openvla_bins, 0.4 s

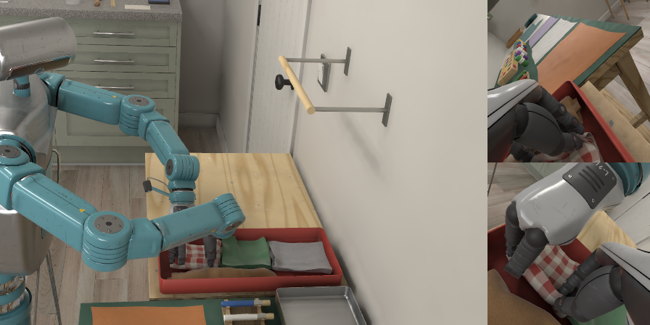R -83 234 1663, -8 89 46, -14 -46 87, 0, tips 14 36 124, 18 50 125, 5 48 124. L -165 235 1652, -8 88 46, -14 -47 87, 0, tips 12 -36 125, 24 -46 124, 4 -50 126. Base. Camera 1019, 8 -88 -46

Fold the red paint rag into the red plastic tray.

128 130 128 128 128 128 25 127 108 134 129 149 133 128 142 131 129 129 128 128 128 128 17 126 152 135 130 110 132 127 110 132 128 128 128
